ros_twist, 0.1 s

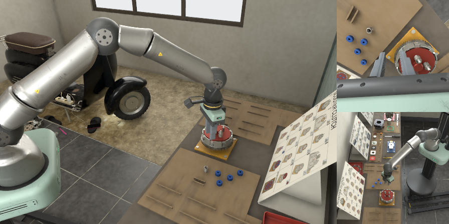R 680 -45 909, 0 0 -100, 9 100 0, 28. Base. Camera 289 -691 1506, 28 78 -56, 94 -35 -3

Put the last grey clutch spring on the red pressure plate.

twist: {linear: {x: -0.132, y: -0.193, z: -0.118}, angular: {x: 0.00, y: 0.00, z: 0.00}}
gripper: {position: 0.028}
cmd_vel: {linear: {x: 0.000, y: 0.000}, angular: {z: 0.00}}
